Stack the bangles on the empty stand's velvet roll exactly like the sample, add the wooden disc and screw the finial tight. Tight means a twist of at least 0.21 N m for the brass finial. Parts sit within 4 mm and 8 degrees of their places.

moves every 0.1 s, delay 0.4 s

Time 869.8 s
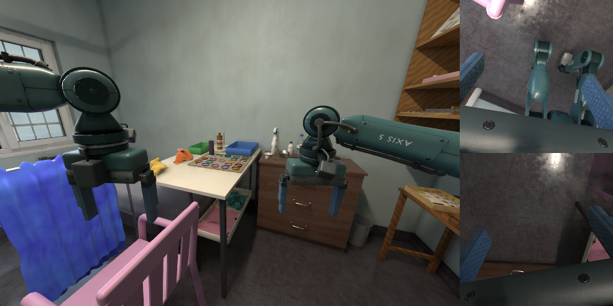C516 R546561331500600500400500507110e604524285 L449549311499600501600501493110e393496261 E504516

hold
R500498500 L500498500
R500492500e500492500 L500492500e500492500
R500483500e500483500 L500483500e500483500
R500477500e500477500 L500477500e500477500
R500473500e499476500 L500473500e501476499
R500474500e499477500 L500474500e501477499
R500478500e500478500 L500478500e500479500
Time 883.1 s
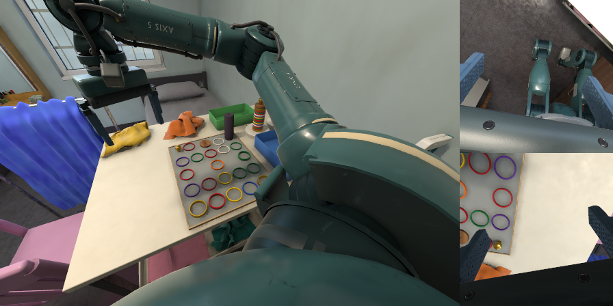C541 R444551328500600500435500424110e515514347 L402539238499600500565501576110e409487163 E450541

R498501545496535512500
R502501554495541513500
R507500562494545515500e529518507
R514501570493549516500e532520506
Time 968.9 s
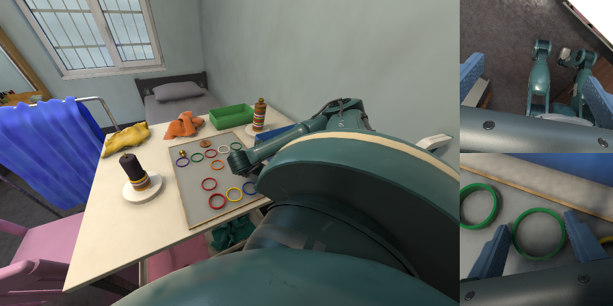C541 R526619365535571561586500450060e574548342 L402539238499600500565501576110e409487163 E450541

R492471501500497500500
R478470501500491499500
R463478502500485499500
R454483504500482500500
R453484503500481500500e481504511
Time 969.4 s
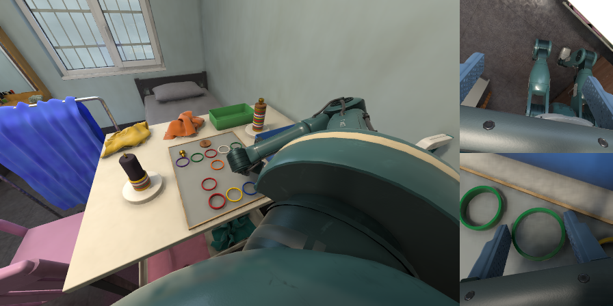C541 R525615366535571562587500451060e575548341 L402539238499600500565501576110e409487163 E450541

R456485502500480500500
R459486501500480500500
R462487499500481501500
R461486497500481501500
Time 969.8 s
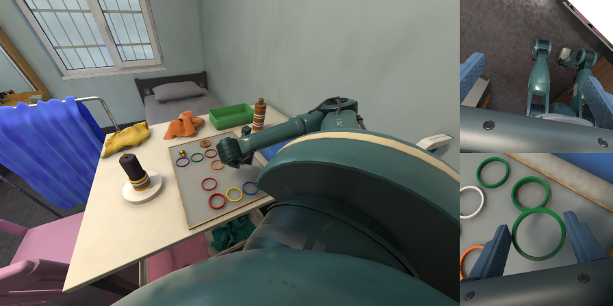C541 R512606366523571567594500467060e571549343 L402539238499600500565501576110e409487163 E450541

R461485495500480500500
R461484493500480500500
R460483491500481501500
R460483489500481501500
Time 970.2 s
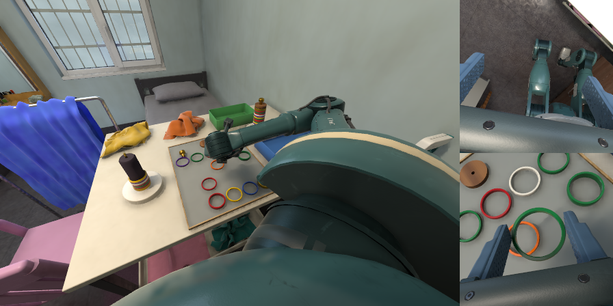C541 R494600367504571570600500495060e564549347 L402539238499600500565501576110e409486163 E450541

R460483487500481500500
R461482486500481500500
R462483485500480500500
R464483484500480500500e484495504
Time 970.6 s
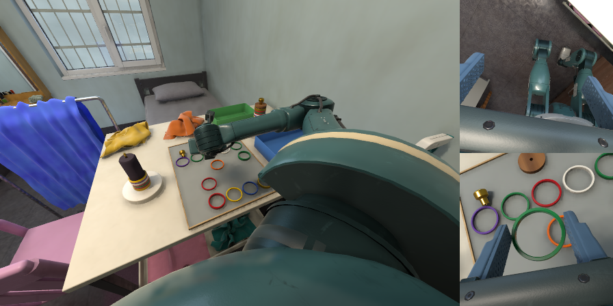C541 R475592363481571568596500527060e558549349 L402539238499600500565501576110e409486163 E450541

R465483484500481500500e484494504
R466484484500481501500e485494503
R467485484499480501500
R467485484500480500500
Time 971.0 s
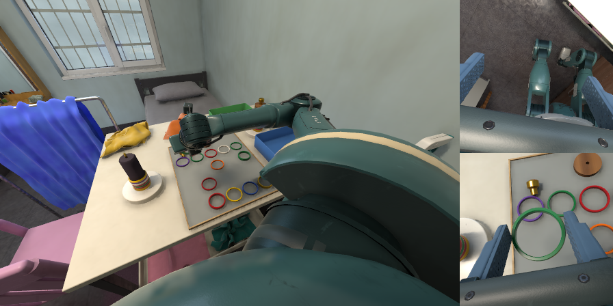C541 R459585357463571560585500553060e551549351 L402539238499600500565501576110e409486163 E450541

R465485484500481500500
R462488484500481500500
R456492484500482500500
R451496485500485501500
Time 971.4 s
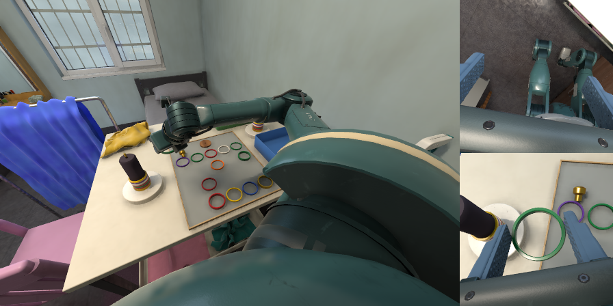C541 R447579351449571549569500572060e544547353 L402539238499600500565501576110e409487163 E450541

R456500487499488501500
R466501491500491500500e474499498
R482501496
R494500499
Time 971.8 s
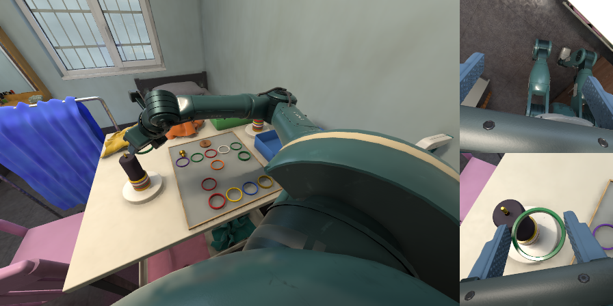C541 R428574343437571531544500590060e534547354 L402539238499600500565501576110e409487163 E450541

hold
hold
R500511500
R500522500
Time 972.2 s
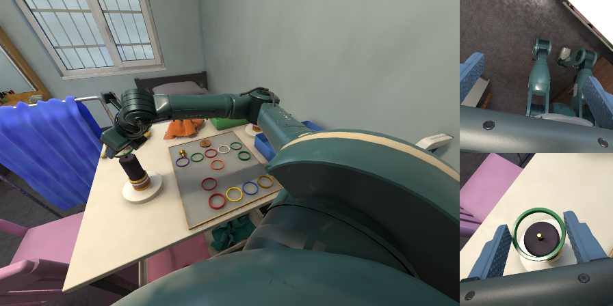C541 R416574340434571525535500594060e522547353 L402539238499600500565501576110e409486163 E450541

R500526500
R501525500
R501530500
R500535500
R500536499
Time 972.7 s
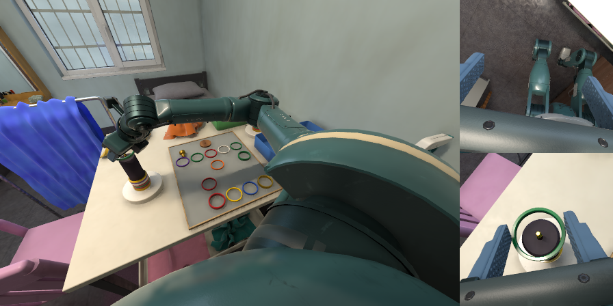C541 R416577340434571525535500594060e522549353 L402539238499600500565501576110e409486163 E450541

R500531499
R500522500e502507499
R500514500
R501506500
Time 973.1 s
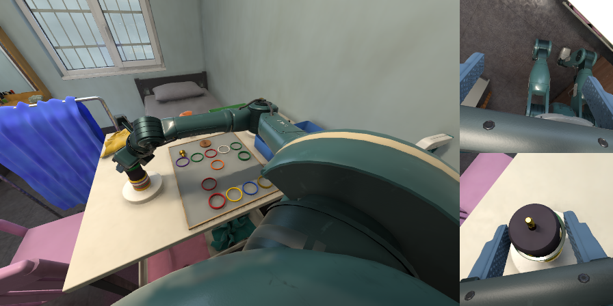C541 R416589340434571525535500594060e523555352 L402539238499600500565501576110e409487163 E450541

R500502500
hold
hold
R500500500500500500514
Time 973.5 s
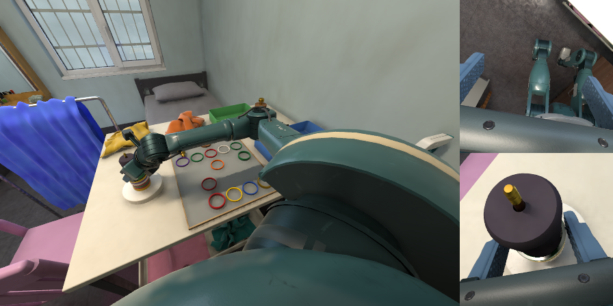C541 R416601340434571525535500594060e523559351 L402539238499600500565501576110e409486163 E450541

R500500500500500500507
hold
hold
R503500499
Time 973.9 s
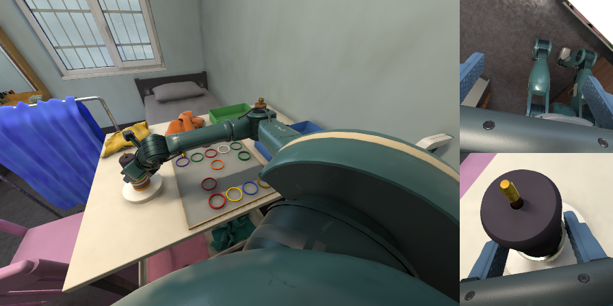C541 R416601340434571525535500594060e523559351 L402539238499600500565501576110e409486163 E450541

R515498495
R529496490500499500500
R536496488500495500500
R536498488500490500500
